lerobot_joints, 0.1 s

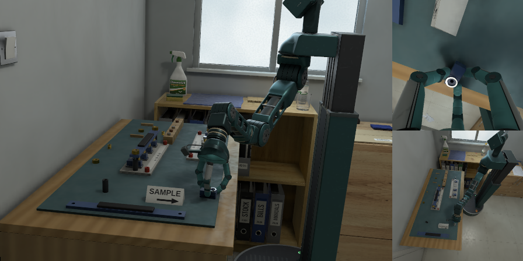R joints -61 52 72 13 -80 162, 361 551 881, 5 9 -100, -16 -98 -9, 31, tips 0 -25 152, 19 11 152, -21 12 151. Torso joints 534. Base. Camera 302 1755 1409, 9 -96 -27, -99 -10 5
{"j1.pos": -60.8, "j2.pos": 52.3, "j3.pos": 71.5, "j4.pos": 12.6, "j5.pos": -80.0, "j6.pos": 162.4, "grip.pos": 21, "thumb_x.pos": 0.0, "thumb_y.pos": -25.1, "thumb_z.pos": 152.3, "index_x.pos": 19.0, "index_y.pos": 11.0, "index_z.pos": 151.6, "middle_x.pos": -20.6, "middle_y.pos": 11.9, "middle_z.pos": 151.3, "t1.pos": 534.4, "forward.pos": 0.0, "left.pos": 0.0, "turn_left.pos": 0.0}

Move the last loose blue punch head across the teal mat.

{"j1.pos": -60.8, "j2.pos": 52.3, "j3.pos": 71.5, "j4.pos": 12.6, "j5.pos": -80.0, "j6.pos": 162.4, "grip.pos": 11, "thumb_x.pos": 0.0, "thumb_y.pos": -21.2, "thumb_z.pos": 151.3, "index_x.pos": 18.5, "index_y.pos": 8.9, "index_z.pos": 151.1, "middle_x.pos": -20.1, "middle_y.pos": 9.9, "middle_z.pos": 150.8, "t1.pos": 534.5, "forward.pos": -0.1, "left.pos": 0.0, "turn_left.pos": 0.0}
